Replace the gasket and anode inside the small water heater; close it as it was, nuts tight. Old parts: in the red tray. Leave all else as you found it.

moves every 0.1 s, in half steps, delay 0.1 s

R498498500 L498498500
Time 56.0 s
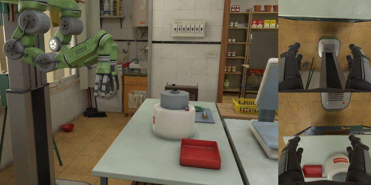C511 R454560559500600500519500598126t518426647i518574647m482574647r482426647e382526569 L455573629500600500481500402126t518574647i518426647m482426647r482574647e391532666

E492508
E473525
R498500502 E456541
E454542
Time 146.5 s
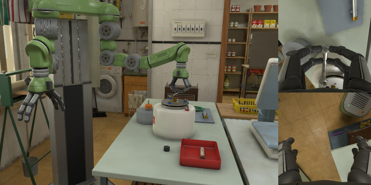C511 R404568486499600499549501587126t519414639i518586640m482586639r482414639e384527558 L557574620498600496587500452013t518516630i518487630m482489631r482512630e488531647

L497498494500502500500
L503498494500506500500
L511498491498512500500
L521498486498520500500
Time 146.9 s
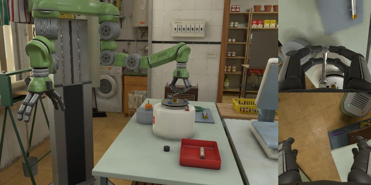C511 R404568486499600499549501587126t519414639i518586640m482586639r482414639e384527558 L558574618497600496586500449013t518516630i518487630m482489631r482512630e489531646

L528498479500528500500
L530498475500530500500
L529498473500532498500
L527496473498530498500
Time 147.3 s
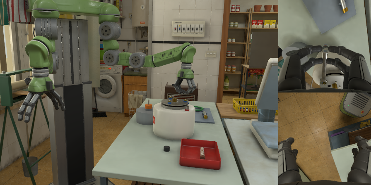C511 R404568486499600499549501587126t519414639i518586640m482586639r482414639e384527558 L565574613496600497572501430013t518516630i518487630m482489631r482512630e496527642

L521496474498528498500
L516496480500522500500
L511498485500514500500
L503496490498508498500
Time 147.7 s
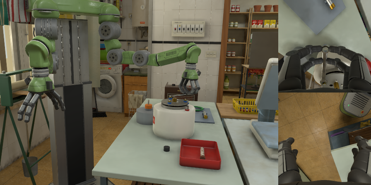C511 R404568486499600499549501587126t519414639i518586640m482586639r482414639e384527558 L569574608495600498560501420013t518516630i518487630m482489631r482512630e500524639

L495498494
L492498497
L491498495500498500500
L491498495
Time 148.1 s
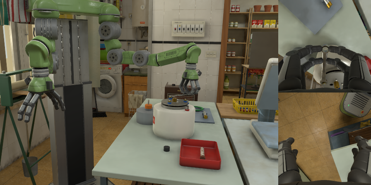C511 R404568486499600499549501587126t519414639i518586640m482586639r482414639e383527558 L568574607496600497558500419013t518516630i518487630m482489631r482512630e500524638

L492498497
L494498499
hold
hold
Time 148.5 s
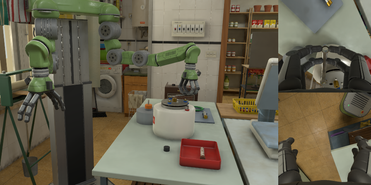C511 R404568486499600499549501587126t519414639i518586640m482586639r482414639e384527558 L567574606496600497558500419013t518516630i518487630m482489631r482512630e500525638

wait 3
L496498502
hold
L498498502
hold
hold
L491498511500492500500
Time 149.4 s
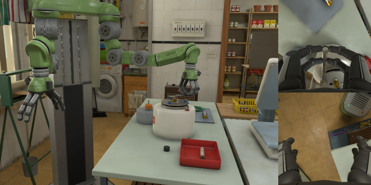C511 R404568486499600499549501587126t519414639i518586640m482586639r482414639e384527558 L567574606496600497558500419013t518516630i518487630m482489631r482512630e500525638

L484498518500482500500
L480496522500478500500
L478496522500478502500
L476498523500478502500t500488493i500519487r500481487
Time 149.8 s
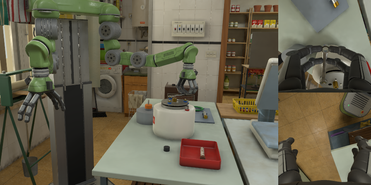C511 R404568486499600499549501587126t519414639i518586640m482586639r482414639e383527558 L564574610496600497569500428013t518516630i518487630m482489631r482512631e496527641

L474498523500476500500
L472498523500474500500
L468498523500472500500
L460498524498464502500
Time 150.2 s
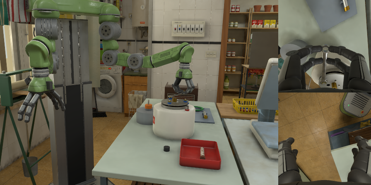C511 R404568486499600499549501587126t519414639i518586640m482586639r482414639e383527558 L559574614498600496582500442013t518516630i518487630m482490631r482512631e491530644

L453498527498458502500
L446498526500454502500
L446498520500454502500
L447498515500456500500
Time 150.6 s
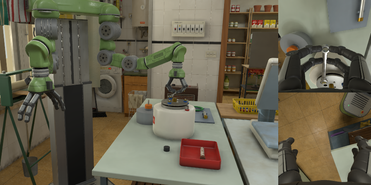C511 R404568486499600499549501587126t519414639i518586640m482586639r482414639e384527558 L549574619499600495596500472013t518516630i518487630m482490631r482512631e481534648

L449498511500458500500
L460498506498468502500
L474500505498480502500
L492498505500496502500
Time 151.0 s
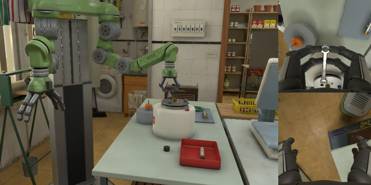C511 R403568486499600499549501587126t519414639i518586640m482586639r482414639e384527558 L541574620500600495600500496013t518516630i518487630m482489631r482512631e473538651

L505498510500508502500
L504498520
L497494528498504500500
L493480527
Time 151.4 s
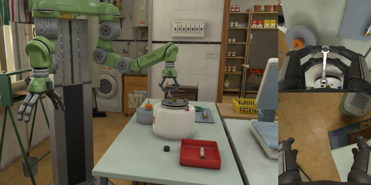C511 R404568486499600499549501587126t519414639i518586640m482586639r482414639e384527558 L541574624499600495600501493013t518516630i518487630m482489631r482512631e473536652

L494470523
L497480512
L498492504
hold
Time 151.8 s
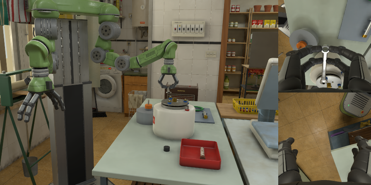C511 R403568486499600499549501587126t519414639i518586640m482586639r482414639e384527558 L541570626499600495600500493013t518516630i518487630m482489631r482512631e472534653

hold
hold
hold
L490498481500490498500
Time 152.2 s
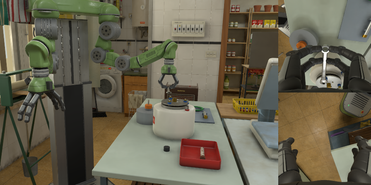C511 R404568486499600499549501587126t519414639i518586640m482586639r482414639e384527558 L541570626499600495600500493013t518516630i518487630m482489631r482512631e472534652

L480498458500478498500
L468500439500470500500
Re502502498 L458500426498462500500e488506481
L447498415498456500500e486506479
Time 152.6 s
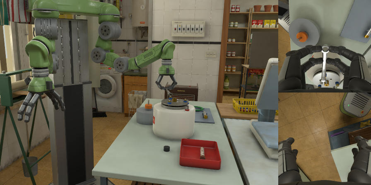C511 R404568486499600499549501587126t519414639i518586640m482586639r482414639e384527558 L536570616501600495600500510013t518516630i518487630m482489631r482512631e471536651

L437498412498452500500e482506480
L427500417498450500500e476506482
L418498426498452500500e473506489
L414498447498456500500e468506499
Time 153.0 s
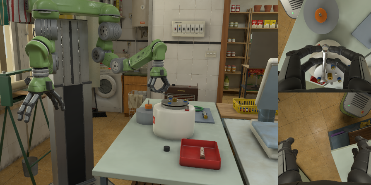C511 R403568486499600499549501587126t519414639i518586640m482586639r482414639e384527558 L520570596504600496588499548013t518516630i518487630m482489631r482512631e465537646

L418500468498462500500
L437510490498474502500
L460518504498486502500
L483514506
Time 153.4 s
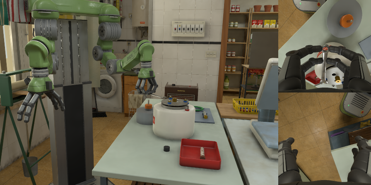C511 R403568486499600499549501587126t519414639i518586640m482586639r482414639e384527558 L507572592504600496577499564013t518516630i518487630m482489631r482512630e459539648

hold
L500500502
Lt500488494m500518487
L500498502
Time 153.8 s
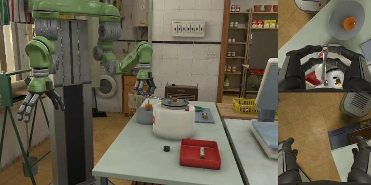C511 R404568486499600499549501587126t519414639i518586640m482586639r482414639e384527558 L506573592504600496576500565013t518516630i518487630m482489631r482512630e458541649

L508500497500498500500e507494493
L515504490e513494487
L517506488e515496486
L513504491e511498489
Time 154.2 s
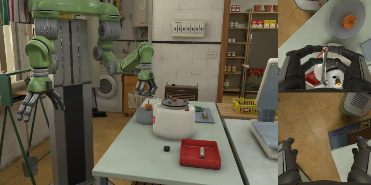C511 R403568486499600499549501587126t519414639i518586640m482586639r482414639e384527558 L508574590504600496576500565013t518516630i518487630m482489631r482512631e459540648

L510500495e509498493
L508500497498500500500e507500493
L506498497
L504498498500498500500
